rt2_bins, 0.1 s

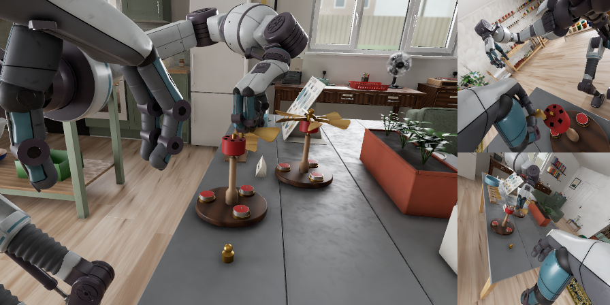R 498 -341 304, 0 0 -100, 71 71 0, 80, tips 21 8 153, 34 108 155, 9 108 155. L 617 71 219, 0 -8 -100, 43 90 -7, 0, tips 24 -45 132, 27 -70 135, 8 -55 79. Base. Camera 645 -588 406, -11 93 -34, 99 13 3

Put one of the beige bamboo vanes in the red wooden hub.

0 128 128 128 128 128 128 83 128 128 128 128 128 128 128 128 128 128 128 126 126 131 127 255 128 128 128 128 128 128 128 128 128 128 128 128
